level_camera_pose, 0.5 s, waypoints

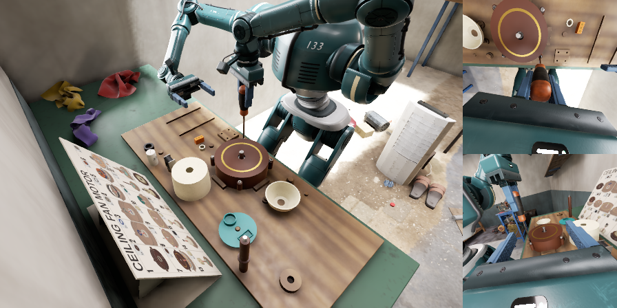R -115 475 742, 63 -1 -77, -77 0 -63, 100. L 37 438 669, 0 100 0, -48 0 87, 29. Base. Camera 1485, -1 71 71, 100 1 0
R471619435563499423423500437100 L509609417500600500452500587029 B500500500

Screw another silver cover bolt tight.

R471619435563500422422500437100 L509611417499600501409499542000
